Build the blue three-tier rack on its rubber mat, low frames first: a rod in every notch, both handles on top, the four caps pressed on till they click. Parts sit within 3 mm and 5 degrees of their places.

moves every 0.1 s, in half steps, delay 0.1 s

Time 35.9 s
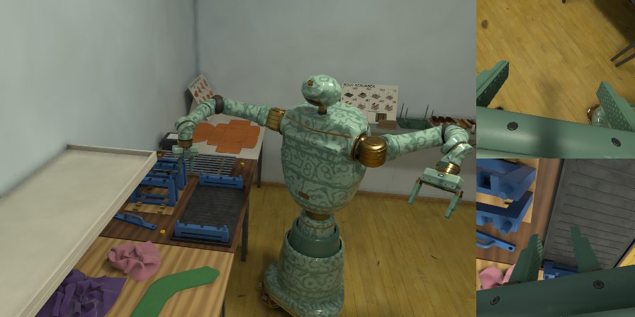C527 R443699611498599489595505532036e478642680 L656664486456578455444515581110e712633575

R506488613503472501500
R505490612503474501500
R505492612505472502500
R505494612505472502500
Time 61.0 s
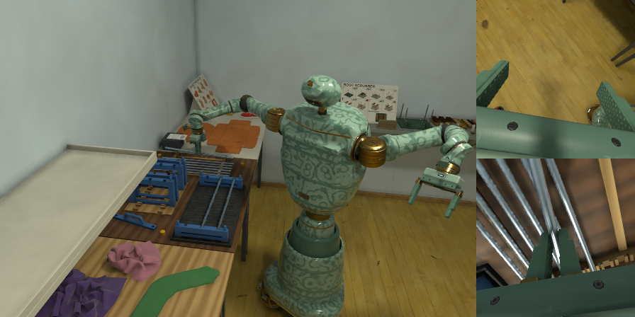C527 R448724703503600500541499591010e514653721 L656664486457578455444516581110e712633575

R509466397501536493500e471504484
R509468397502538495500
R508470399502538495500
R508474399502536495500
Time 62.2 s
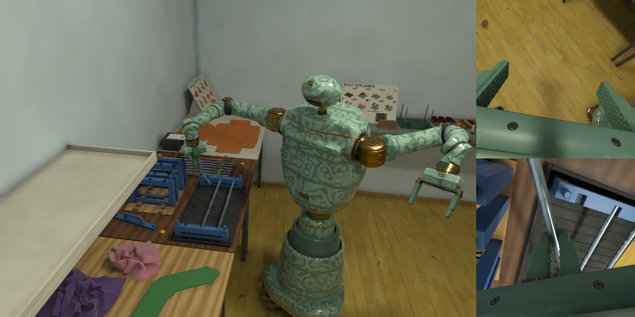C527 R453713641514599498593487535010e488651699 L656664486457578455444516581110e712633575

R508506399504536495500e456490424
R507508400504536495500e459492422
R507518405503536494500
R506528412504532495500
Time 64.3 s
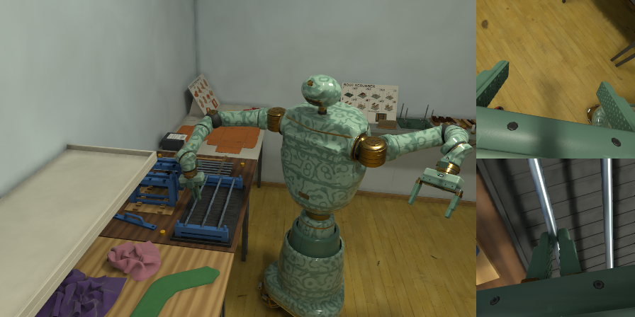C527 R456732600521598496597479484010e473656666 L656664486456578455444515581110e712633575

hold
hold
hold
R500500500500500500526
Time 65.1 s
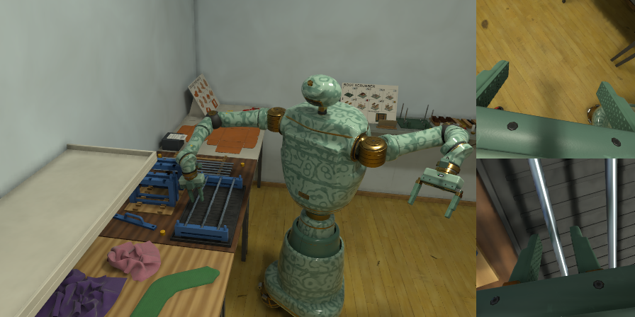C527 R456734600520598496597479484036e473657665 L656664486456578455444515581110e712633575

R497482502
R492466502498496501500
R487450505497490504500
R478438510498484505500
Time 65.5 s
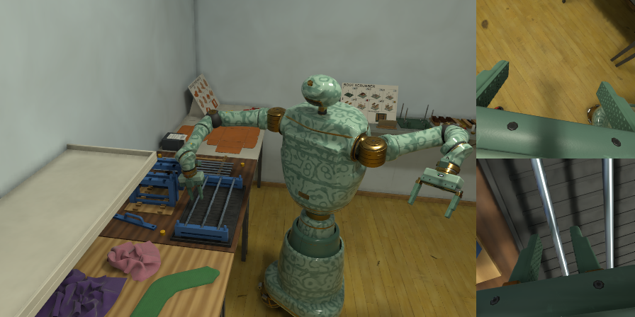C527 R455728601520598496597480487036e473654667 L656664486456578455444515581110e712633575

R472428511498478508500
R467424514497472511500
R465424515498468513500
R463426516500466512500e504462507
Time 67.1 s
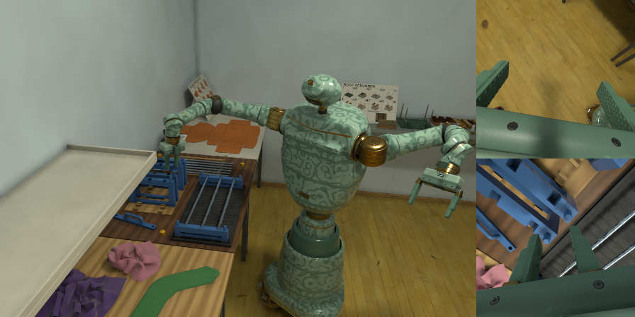C527 R425696613490599501570507571036e475639671 L656664486456578455444515581110e712633575

R463506516507466512500
R463510516509466511500
R461512517509466511500
R463514516509466511500
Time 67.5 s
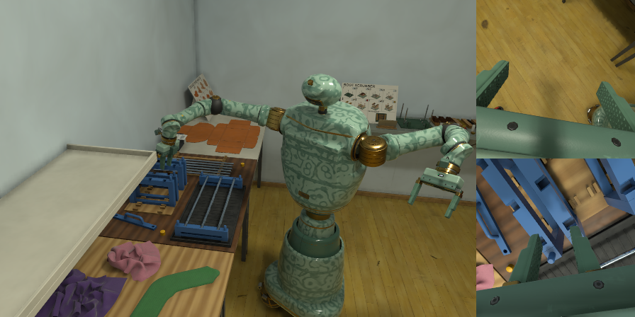C527 R417698617481598503548507587036e475640670 L656664486456578455444515581110e712633575

R463516516510468510500
R467522514509470509500
R470526512507476508500
R476530511507482508500
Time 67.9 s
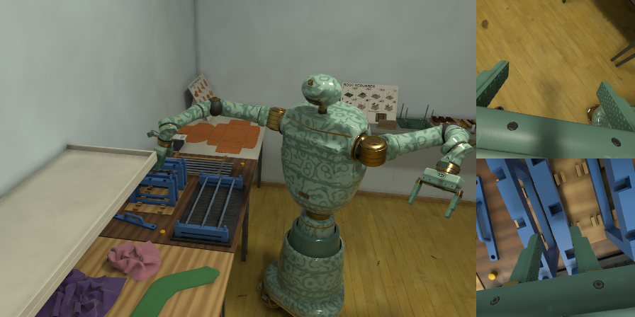C527 R409702620473596504523503597036e474642669 L656664486456578455444515581110e712633575

R483532507505488504500
R488532502502494503500
R488534502
R490532503
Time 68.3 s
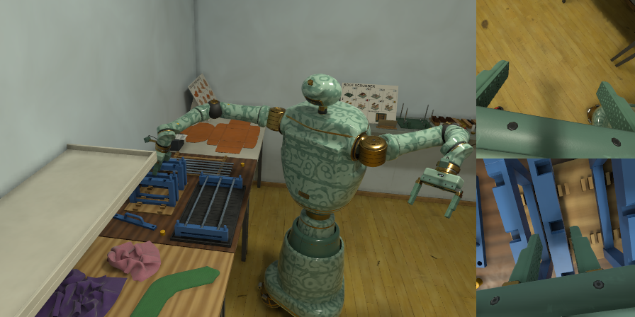C527 R405708622470595505516500599036e474644668 L656664486456578455444515581110e712633575

R492528502
R494522501
R496516500
R497508499
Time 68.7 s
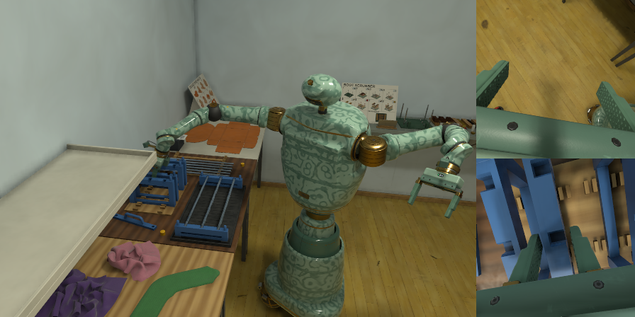C527 R403715622469595505516500599036e473647666 L656664486456578455444515581110e712633575

hold
R501500502
hold
hold
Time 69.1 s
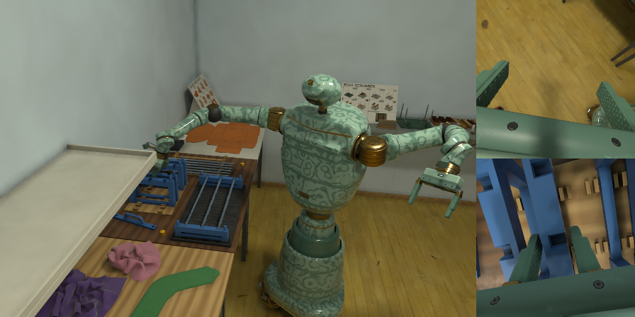C527 R403716622469595504516501599036e473648666 L656664486456578455444515581110e712633575

hold
R500498500500498500464
hold
hold
hold
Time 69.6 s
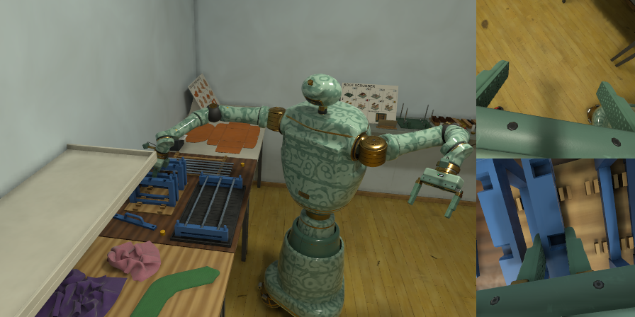C527 R403716622469595504515501599024e473648666 L656664486456578455444515581110e712633575

hold
R501486502
R500470500
R502446499
R503426496
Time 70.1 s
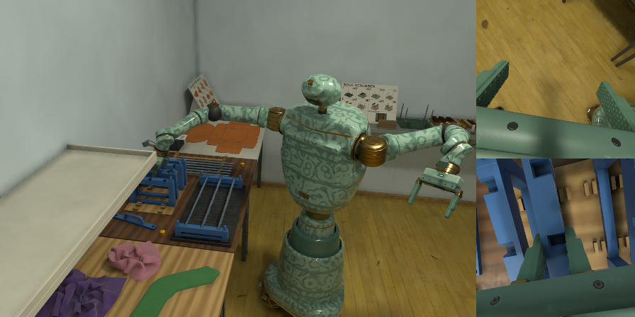C527 R403712622469595504515501599024e473647666 L656664486457578455444516581110e712633575

R504406495
R506394494
R505386493e505448493 Le498500501
R508390489
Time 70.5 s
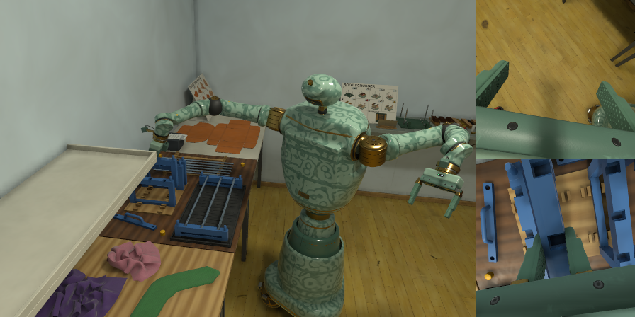C527 R404692621469595504515501599024e474640668 L656664486457578455444516581110e712633575

R512394484500502500500
R518402479
R530420463
R541442450
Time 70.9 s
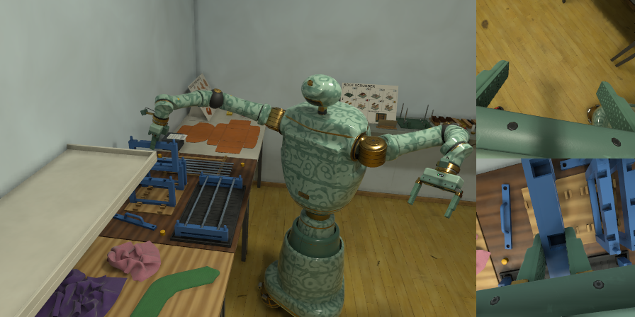C527 R407671617470595504516501599024e476629665 L656664486457578455444516581110e712633575

R553464434
R565480423
R569496418
R569506418
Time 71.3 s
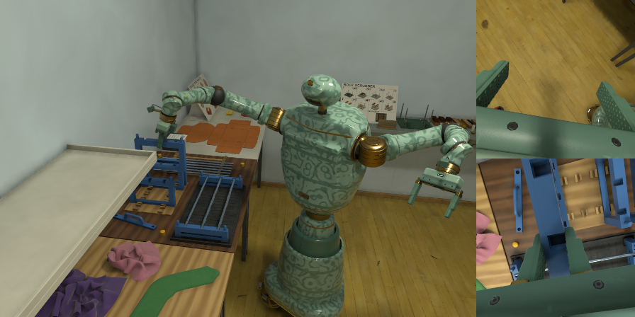C527 R419664602469595504516501599024e476624659 L656664486457578455444516581110e712633575

R568518417
R567528419
R567536422
R565540423
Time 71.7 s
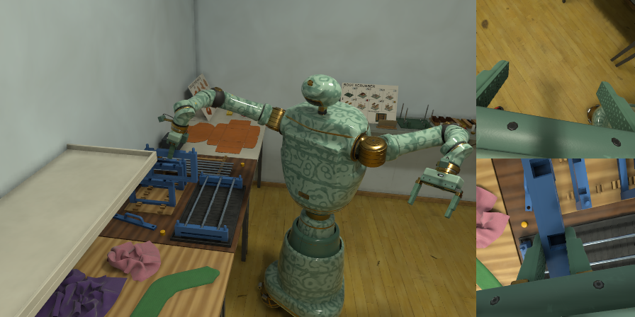C527 R433669585469595505516500599024e476623651 L656664486457578455444515581110e712633575

R565542423
R565542423e506506442
R565540423e508512436
R567538422e511516432
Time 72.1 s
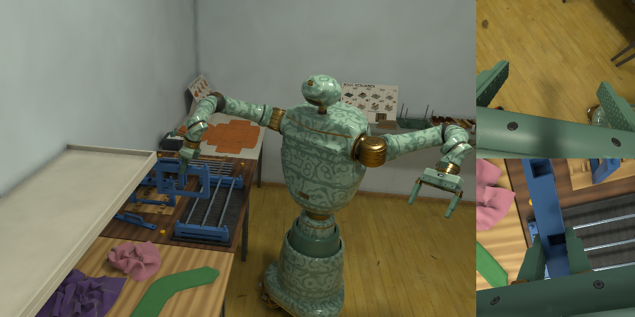C527 R447678568470595504516501599024e477626638 L656664486457578455444516581110e712633575

R565540423e515520432
R562540427497500499500e518518433
R553542439
R538538454
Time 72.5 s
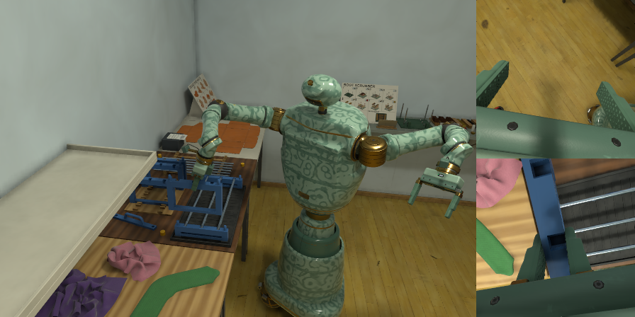C527 R461688552470595504516501599024e480630623 L656664486457578455444515581110e712633575

R523530471
R513522486
R506510494
hold
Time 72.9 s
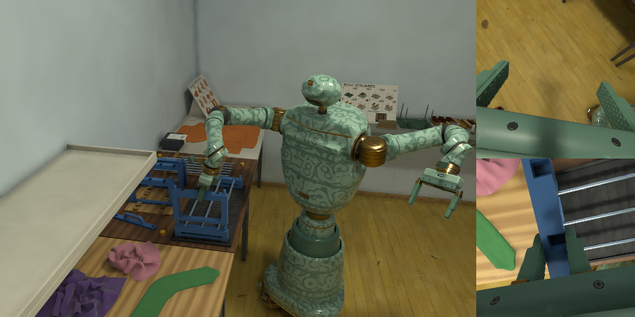C527 R465694546470595504516501599024e482634616 L656664486457578455444515581110e712633575

hold
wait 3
R502496503
hold
hold
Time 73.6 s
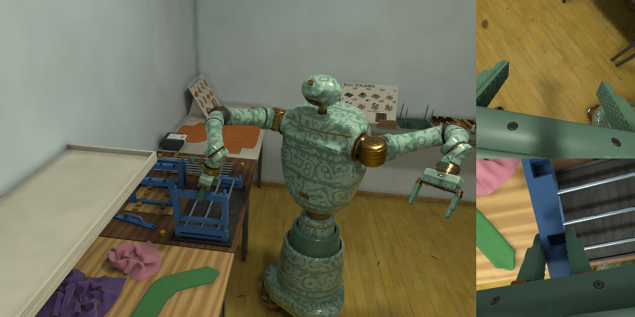C527 R465694546470595504516501599024e482634616 L656664486456578455444515581110e712633575

hold
R500502500
R502506499
R502512499
R501518502
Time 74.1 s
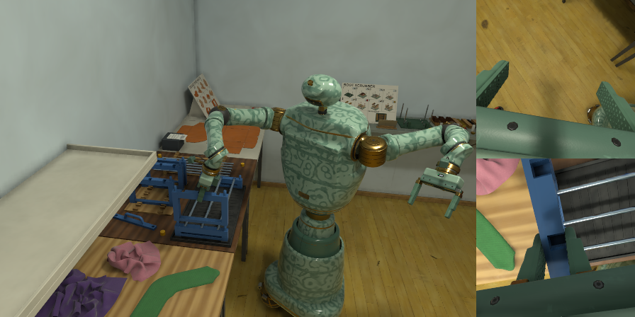C527 R465695546470595504516501599024e482634616 L656664486456578455444515581110e712633575

R501524502
R501526502
R500520500
R500512500
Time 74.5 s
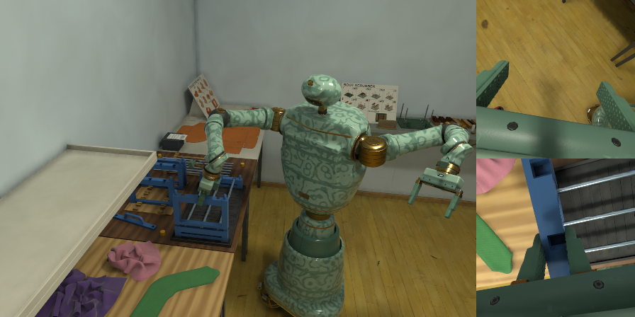C527 R465700546470595504516501599024e481637616 L656664486456578455444515581110e712633575

hold
hold
R501500502
hold
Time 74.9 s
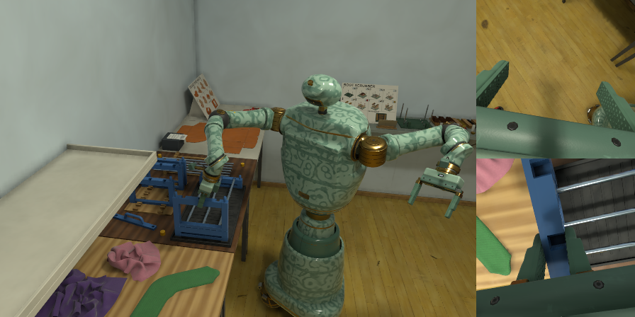C527 R465701546469595504516501599024e481638616 L656664486456578455444515581110e712633575

hold
hold
hold
hold
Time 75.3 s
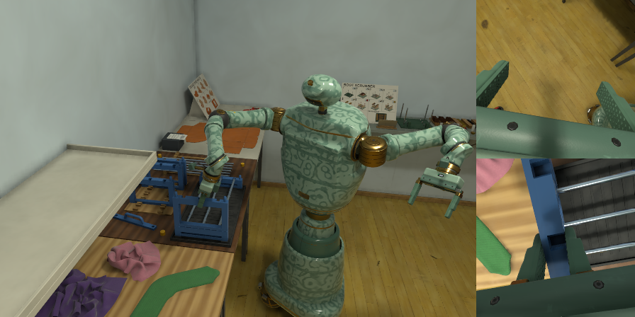C527 R466702546469595504516501599024e481638616 L656664486456578455444515581110e712633575

R500500500500498500512
hold
R500500500500500500500
hold
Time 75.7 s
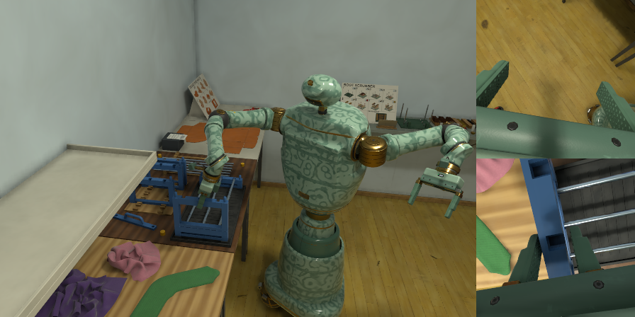C527 R465702546469595503515501599036e481638616 L656664486456578455444515581110e712633575

R503498501
R504488500
R507474501
R509454500
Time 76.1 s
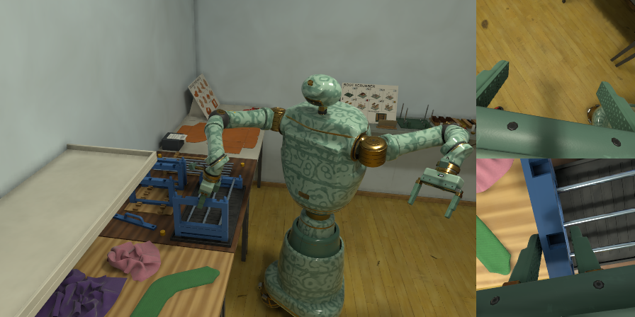C527 R466701546469595504516501599036e481638616 L656664486456578455444515581110e712633575

R511440499
R511434499
R509436500
R505450502
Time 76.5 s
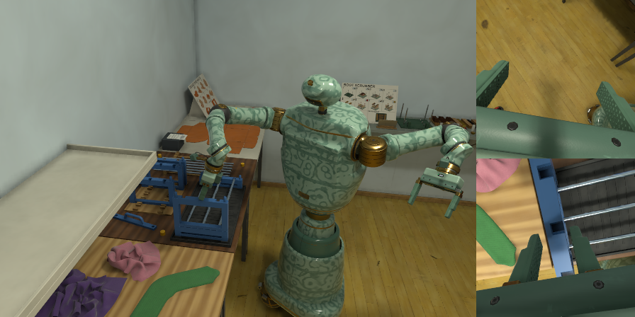C527 R468688546469595503515502599036e483629616 L656664486456578455444515581110e712633575

R503468501
R500486500
hold
hold
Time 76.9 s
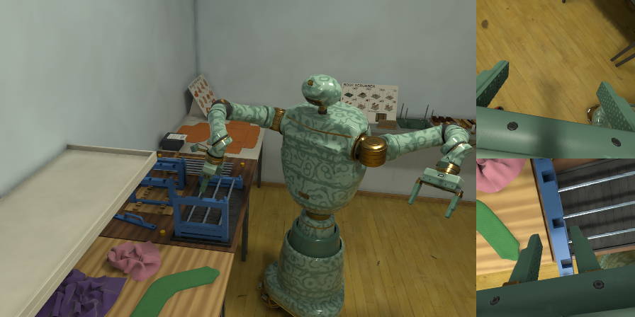C527 R469682546469595503515501599036e484627616 L656664486456578455444515581110e712633575

hold
B501498496
B505491484
B509482468
B512473454
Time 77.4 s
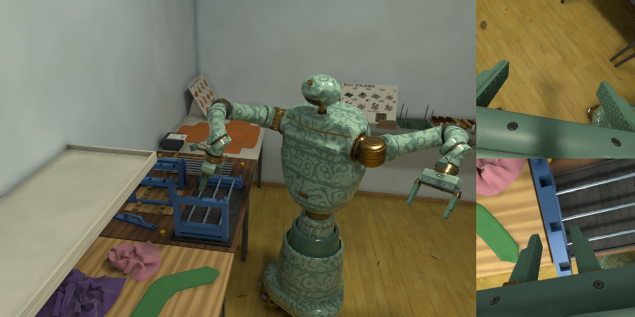C527 R466681549469595504517501598036e482627619 L652664485455578456446515583110e709633573

B515466442
B517461433
B518458428
B518459430
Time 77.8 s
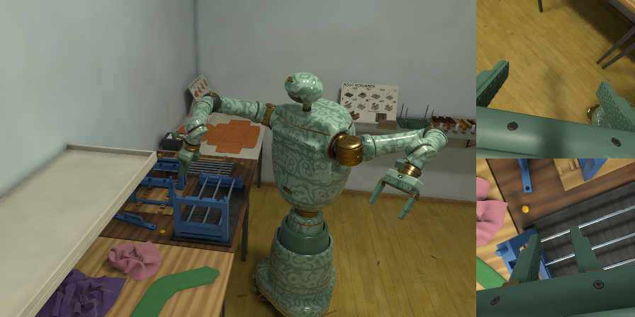C527 R441682579470595509533501594036e469627645 L614664485449578464460515590110e686633563

B517461434
B515465441
B512472452
B509481467
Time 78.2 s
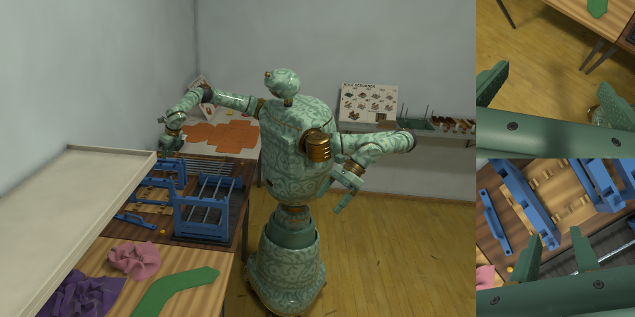C527 R419682619473595514551501586036e460627679 L571664494443578475478516596110e656633555

B505490483
hold
hold
hold
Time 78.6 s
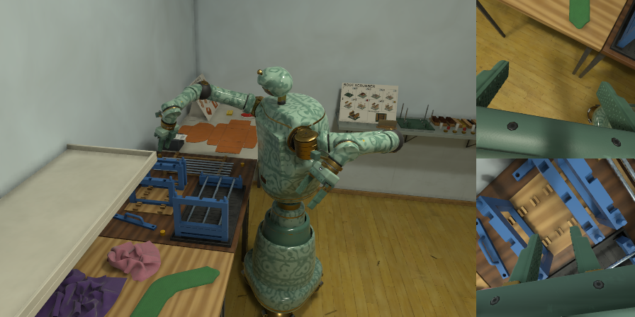C527 R414682633474595516556501583036e458627690 L557664498442578478485516598110e646633555

hold
hold
hold
R501502506500496500500
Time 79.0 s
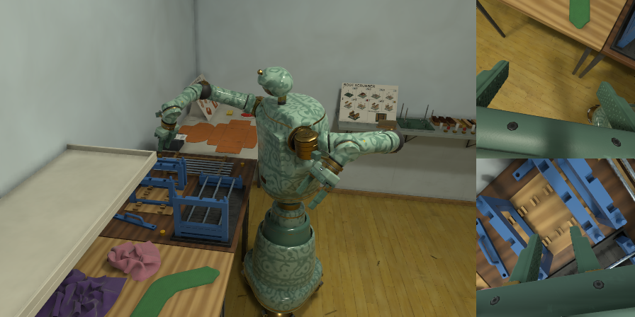C527 R414682633474595516556501583036e458627690 L557664498442578478484515598110e646633555

R500508516500492500500
R497516531500486500500
R496524543499480498500
R495534553499474498500
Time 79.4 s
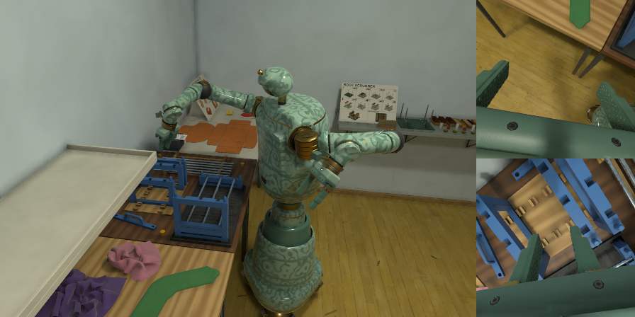C527 R414684636473595515551501586036e458628694 L558664498442578478484515598110e647633555

R493544561500470500500
R494552563500468500500
R495558562500468500500
R497556552500474500500
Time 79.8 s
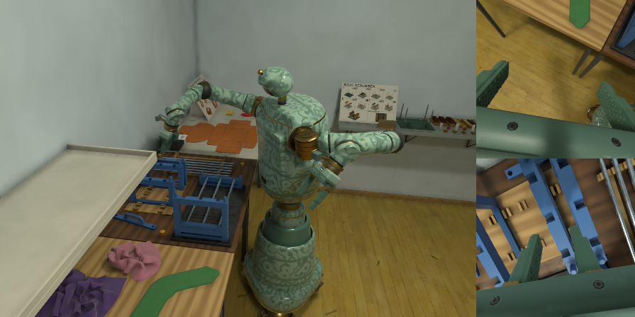C527 R412693648471595509532501595036e458633709 L558664498441578478484515598110e647633555

R497548540500480500500
R498536526500488500500
R499524514501494502500
R499512507
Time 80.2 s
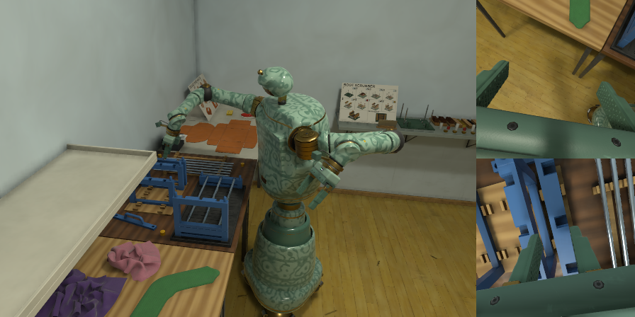C527 R412704657470595504517501599036e460639719 L558664498441578478484515598110e647633555

hold
hold
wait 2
R500506500
R496514500499498498500
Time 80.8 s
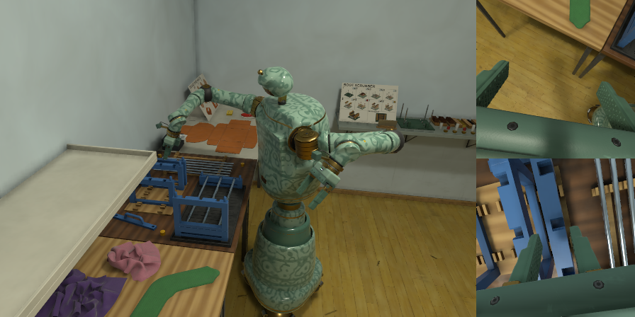C527 R411705658469595504516501599036e460640720 L558664498442578478484515598110e647633555

R492524502
R490530503
R490534503
R491532500
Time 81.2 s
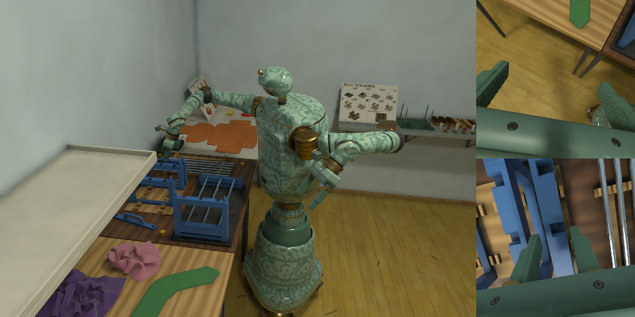C527 R410711659470595504515501599036e459643719 L558664498442578478484515598110e647633555

R494524501
R496516500
hold
R500502500
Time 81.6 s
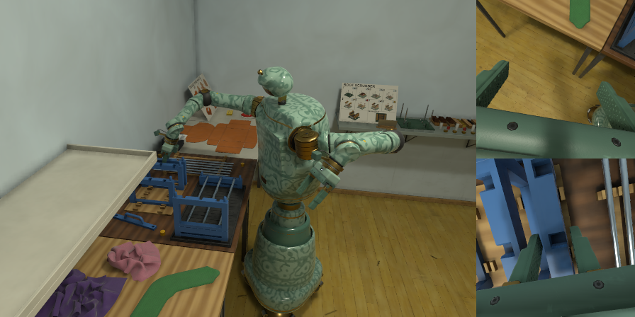C527 R408716659470595504515501599036e459645718 L558664498442578478484515598110e647633555

hold
hold
R500498500
hold
R500498500500500500464
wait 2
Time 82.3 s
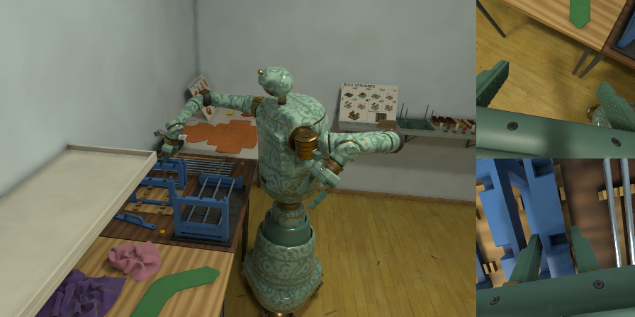C527 R408716659470595504515501599025e459646718 L558664498442578478484515598110e647633555

hold
R500492500
R500480500
R503460501
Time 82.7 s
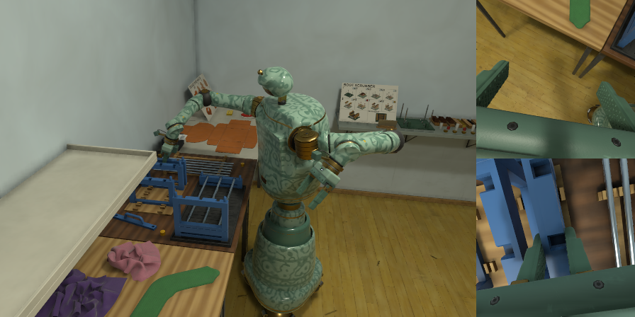C527 R408715659470595504515501599024e459645718 L558664498442578478484515598110e647633555

R504440500502498499500
R504418500502496499500
R504402500502494499500
R507394501503492498500
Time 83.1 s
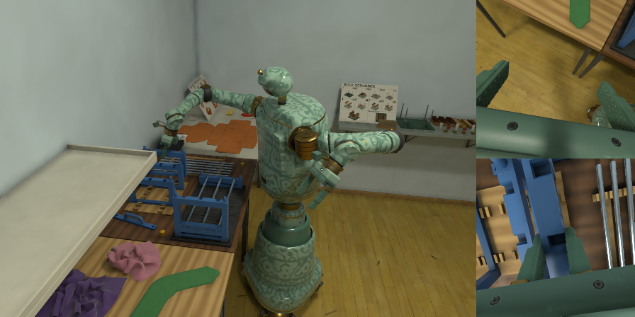C527 R409701659470595504513500599024e460639719 L558664498442578478484515598110e647633555

R509394500505488497500
R512400498505484497500
R517416497504480495500
R521434497506474494500
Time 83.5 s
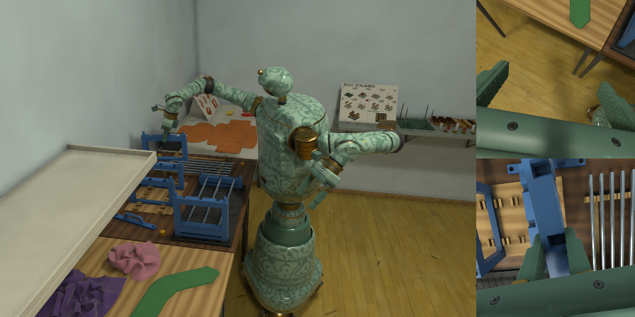C527 R411680658472596504503497600024e462628719 L558664498442578478484515598110e647633555

R526452497508470493500
R528466496510468492500
R529476498509466491500
R530480497507466492500
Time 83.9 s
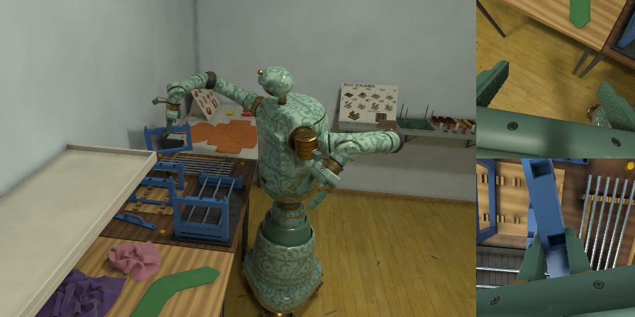C527 R417670657476597503480492598024e465622719 L558664498442578478484515598110e647633555

R530480497505466493500
R529480498505466493500
R530480497507464492500
R529480495507464492500
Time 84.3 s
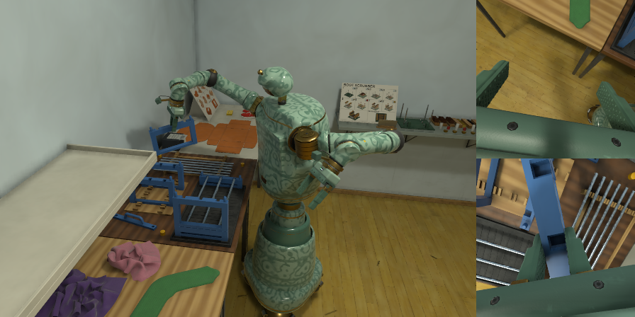C527 R423667657481598502455489588024e466619720 L558664498442578478484515598110e647633555

R529480495504464491500
R530480497502466492500
R530482497502466492500
R530484497505464493500
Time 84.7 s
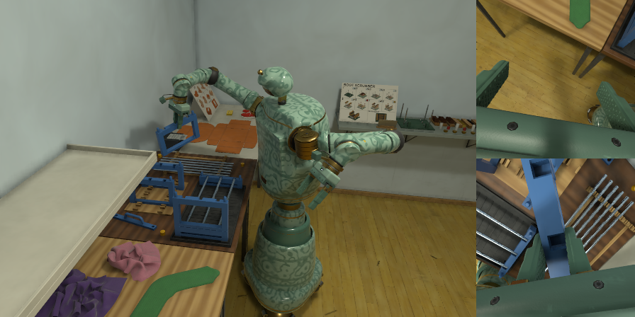C527 R429663656487599501432490573024e468616720 L558664498442578478484515598110e647633555

R530486497505464493500
R529488495502464492500e507488501
R530492497501466493500e508488502
R530496497501464493500
